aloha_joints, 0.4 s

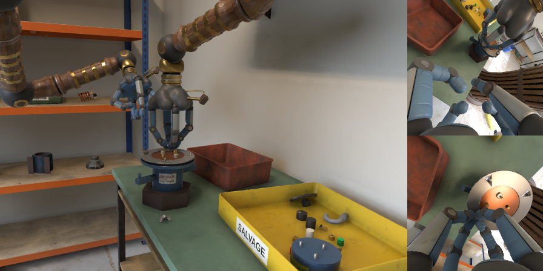R joints 15 95 -111 116 84 -69 -61, 492 69 158, 0 0 -100, -96 29 0, 8, tips 0 -14 177, 13 0 177, -1 14 177, -14 0 177. L joints 87 47 -81 113 101 -99 111, 499 291 219, -11 -76 -65, -10 -64 76, 14, tips 0 0 178, 34 0 132, 0 -34 132, -34 0 132. Torso joints 397. Base. Camera 16 -762 401, 57 79 -22, 82 -58 4
[1.524, 0.820, -1.416, 1.977, 1.765, -1.730, 1.930, 0.07, 0.000, 0.000, 0.178, 0.034, 0.000, 0.132, 0.000, -0.034, 0.132, -0.034, 0.000, 0.132, 0.253, 1.650, -1.945, 2.021, 1.472, -1.203, -1.072, 0.04, 0.000, -0.014, 0.177, 0.013, 0.000, 0.177, -0.001, 0.014, 0.177, -0.014, 0.000, 0.177, 0.397, 0.000, 0.000, 0.000]

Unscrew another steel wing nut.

[1.524, 0.819, -1.417, 1.977, 1.765, -1.730, 1.929, 0.07, 0.000, -0.001, 0.178, 0.034, 0.000, 0.132, 0.000, -0.034, 0.132, -0.034, 0.000, 0.133, 0.241, 1.677, -1.969, 2.021, 1.488, -1.170, -1.837, 0.00, 0.000, -0.008, 0.174, 0.003, 0.001, 0.171, 0.002, 0.004, 0.171, -0.004, -0.002, 0.171, 0.398, 0.000, 0.000, 0.000]
